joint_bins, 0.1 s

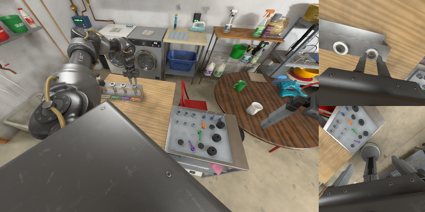R joints 158 15 -126 125 -40 46 -160, 367 -123 1359, 0 0 -100, 0 -100 0, 110. L joints 96 65 -124 66 -65 14 -51, 467 649 1014, -1 -1 -100, 58 -82 0, 29. Torso joints 900. Base. Head 42 53. Camera 106 50 1587, 45 40 -80, 66 -75 0

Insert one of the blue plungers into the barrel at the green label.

128 128 128 128 128 128 128 255 132 129 128 130 124 127 128 68 128 128 128 128 128 128
